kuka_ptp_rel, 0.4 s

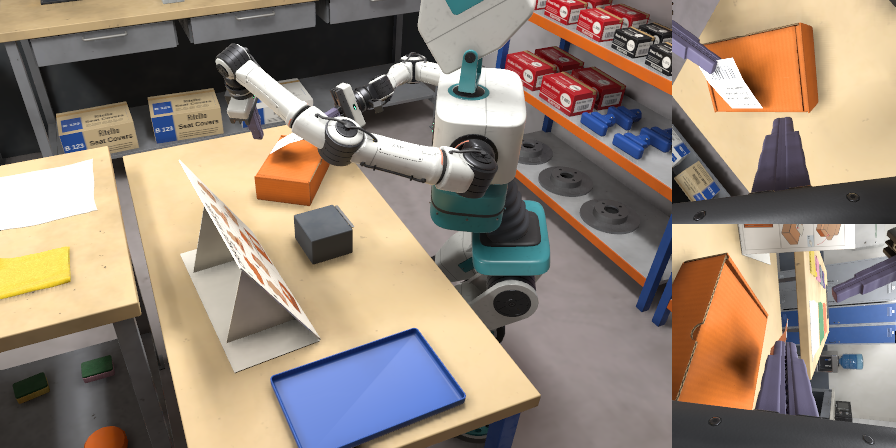R joints 68 54 -69 137 -152 48 -18, 497 -33 959, 73 62 -28, 37 -3 93, 0. L joints 107 16 -76 40 -71 104 -150, 590 108 1021, -2 -41 -91, 4 91 -41, 0. Torso joints 215. Base. Camera 132 1460 1790, 15 -79 -60, -98 -18 -1

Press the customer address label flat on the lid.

R: PTP_REL {A1 -1.24, A2 0.34, A3 -0.24, A4 -0.20, A5 -1.14, A6 -1.08, A7 -0.12}
L: PTP_REL {A1 -2.34, A2 1.40, A3 0.60, A4 5.91, A5 0.56, A6 -2.95, A7 3.43}
